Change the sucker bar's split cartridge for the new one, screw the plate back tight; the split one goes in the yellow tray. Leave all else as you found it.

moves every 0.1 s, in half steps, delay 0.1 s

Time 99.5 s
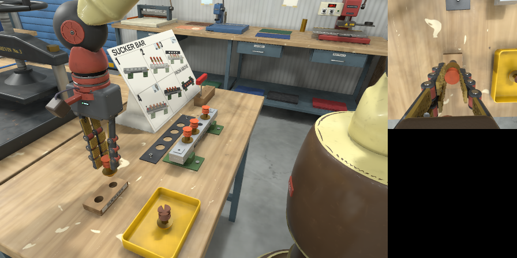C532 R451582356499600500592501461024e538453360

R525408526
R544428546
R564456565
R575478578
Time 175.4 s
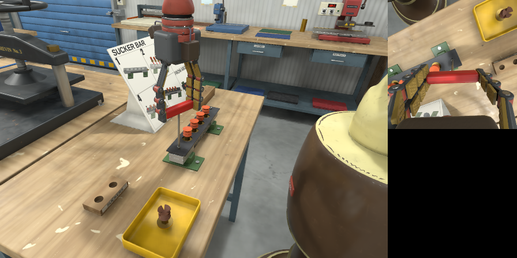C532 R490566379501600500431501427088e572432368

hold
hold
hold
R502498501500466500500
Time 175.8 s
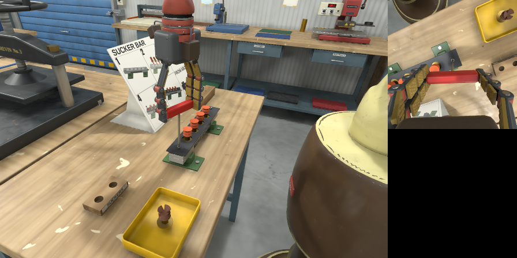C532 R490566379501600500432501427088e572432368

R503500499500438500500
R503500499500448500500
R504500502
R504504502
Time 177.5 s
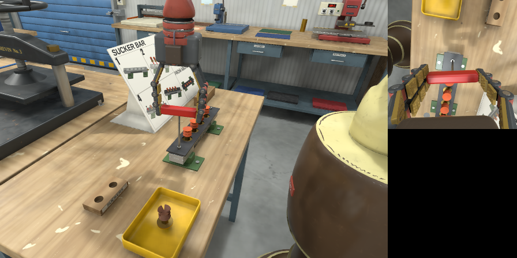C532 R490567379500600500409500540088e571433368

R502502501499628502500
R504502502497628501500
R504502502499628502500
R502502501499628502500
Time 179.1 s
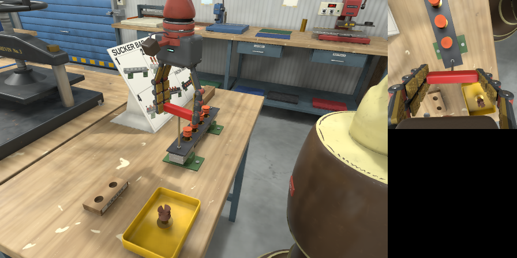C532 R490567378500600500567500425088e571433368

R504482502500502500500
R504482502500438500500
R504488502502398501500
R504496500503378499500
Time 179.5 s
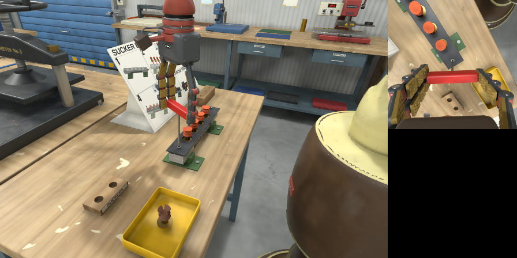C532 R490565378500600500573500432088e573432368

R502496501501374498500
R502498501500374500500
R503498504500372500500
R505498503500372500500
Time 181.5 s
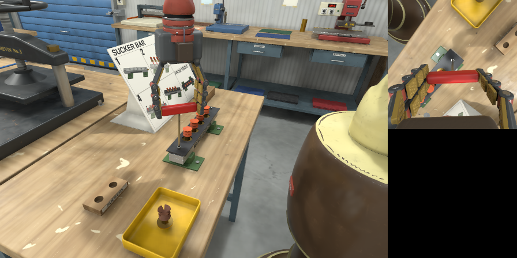C532 R490566379500600500416500445088e572432368

hold
R501496503500494500500
R502496501
hold
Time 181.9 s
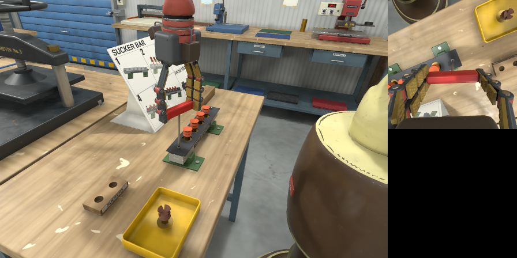C532 R490566379500600500432501427088e572432368

R504498502500482500500
R504498502500450500500
R502498501500442500500
R502500501500466500500
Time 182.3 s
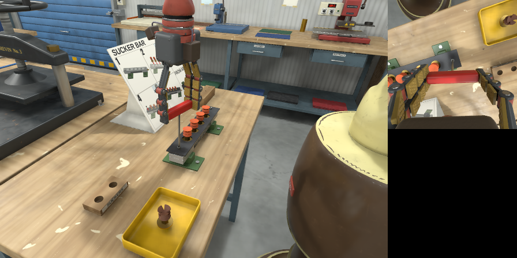C532 R490566378500600501449501414088e572432368

R502502501500490500500
R504506502
R504506502
hold
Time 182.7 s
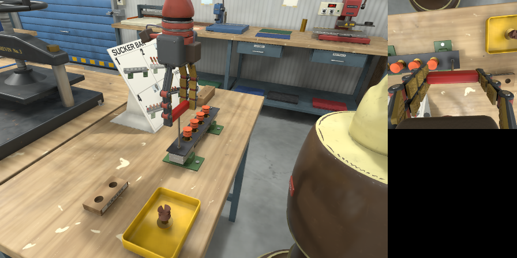C532 R490567378500600501457501410088e571433368

hold
R504500502500550500500
R504500502500600500500
R504500502499626502500
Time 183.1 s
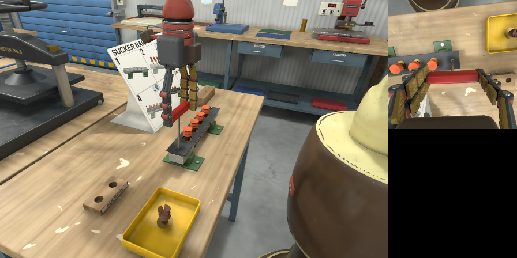C532 R490567378500600501439501421088e571433368

R504500502497626501500
R504500502497628501500
R504500502498628499500
R502500501498628499500
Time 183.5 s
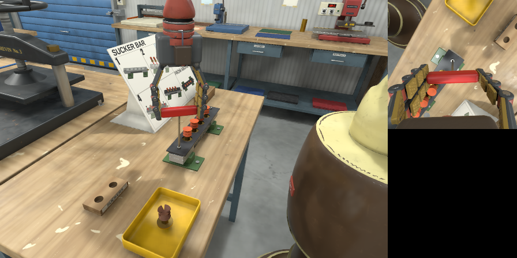C532 R490567379500600500400500497088e571433368

R504502502497628501500
R504502502499630502500
R504502500499630502500
R502500501499628502500
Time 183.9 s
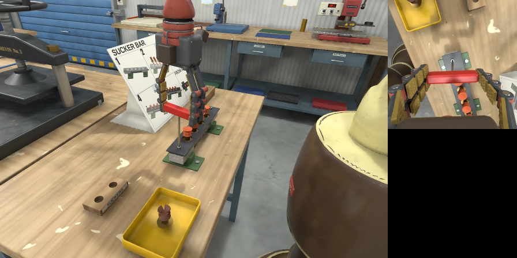C532 R491568378500600500435500576088e571433368

R502500501499628502500
R502500501499628502500
R502500501499628502500
R502500501499628502500
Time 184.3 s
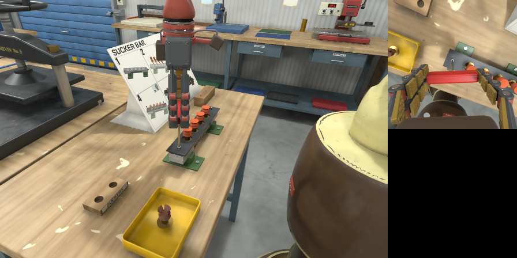C532 R490568378500600500518500598088e571433368

R504502502499628502500
R504500502499630502500
R504500502499630502500
R502500501499628502500
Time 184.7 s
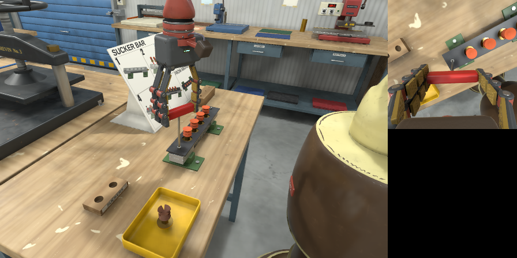C532 R490568378500600500588500547088e571433368

R502500501500628500500
R502500501500628500500
R504500502499628502500
R504500502499628502500
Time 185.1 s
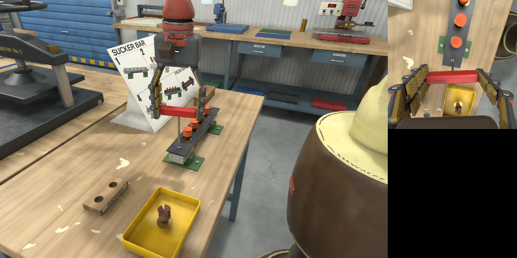C532 R490568378500600500592500461088e571433368

R504500502500618500500
R502492501
R504482502500504500500
R504482502502438501500
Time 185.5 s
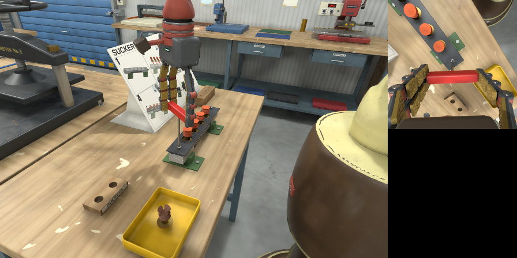C532 R490567378500600500552500415088e572432368

R504488502502396501500
R504496500500378500500
R502498501500374500500
R504498502501374498500
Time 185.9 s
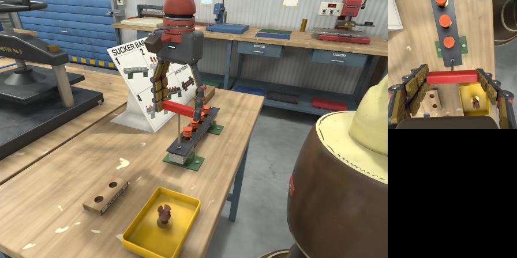C532 R490566378499600500595501469088e573432368

R504496502503374499500
R504496502500374500500
R504496502500372500500
R504496502500372500500
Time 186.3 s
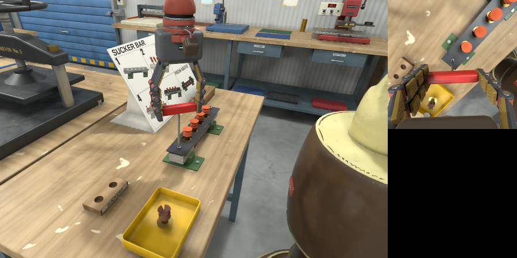C532 R490566378500600500584500555088e573432368

R504496502502372501500
R503496504502374501500
R503498504503374499500
R503496504501372498500
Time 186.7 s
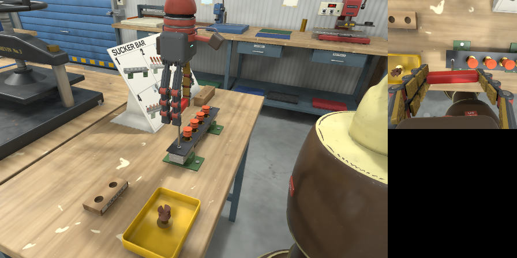C532 R491566378499600500510500600088e573432368

R502498501500372500500
R502496501500372500500
R504498502502372501500
R503496504502372501500
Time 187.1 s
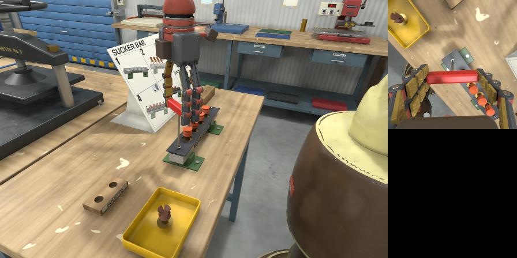C532 R490566378500600500428500569088e572432368

R504498502500374500500
R502498501500374500500
R502500501500372500500
R502500501502372501500
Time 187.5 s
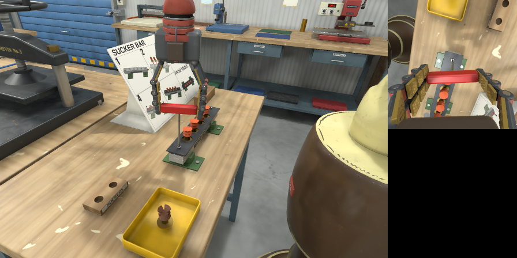C532 R490566379500600500401500487088e572432368

R502498501502380501500
R502496501502422501500
R502496501500468500500
hold
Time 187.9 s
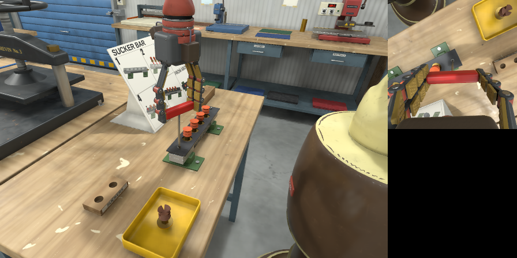C532 R490566378500600501431501427088e572432368

hold
hold
R504496502500466500500
R504498502500438500500
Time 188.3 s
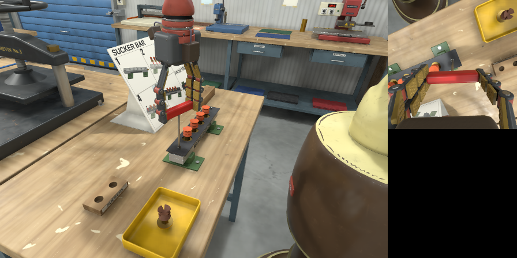C532 R490566378500600500432501426088e572432368

R504500502500448500500
R502502501
R502504501
R502506501500500500500
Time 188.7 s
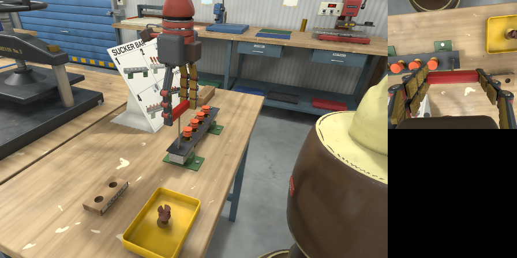C532 R490567378500600500456501410088e571432368

R504504502
hold
hold
R504500502500550500500
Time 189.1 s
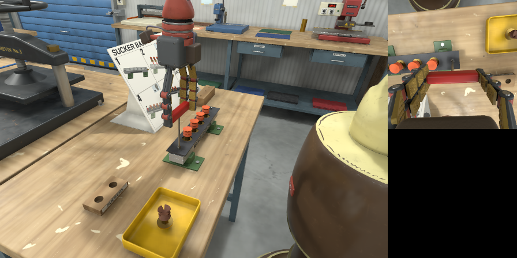C532 R490568378500600500457501410088e571433368

R504500502500600500500
R504500502499626502500
R504500502497626501500
R504500502497628501500
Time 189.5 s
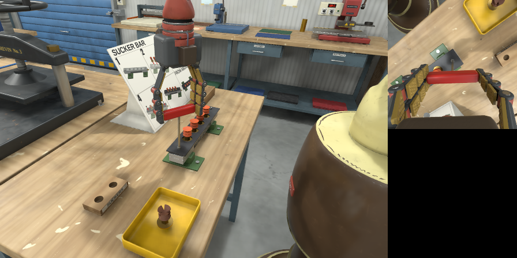C532 R490568379500600500406500465088e571433368

R504500502497628501500
R504500502498628499500
R504500502497628501500
R502500501499630502500
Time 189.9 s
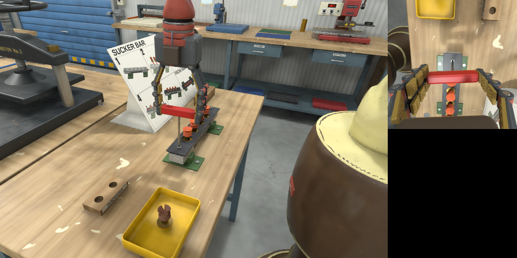C532 R490568379501600500414501550088e571433368

R503500499499630502500
R502500501499628502500
R502500501499628502500
R502500501499628502500
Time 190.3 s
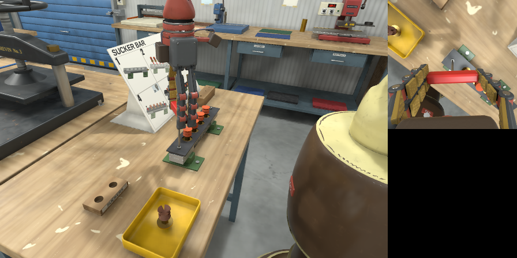C532 R490568378501600500485500599088e571433368

R502500501499628502500
R504500502498628504500
R504500502498628504500
R504500502499628502500
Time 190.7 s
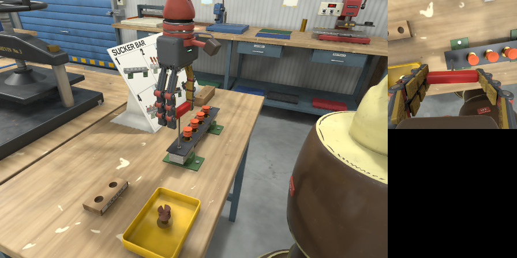C532 R490568378500600500568501574088e571432368

R502500501500630500500
R502500501500630500500
R502500501499628502500
R504500502499628502500
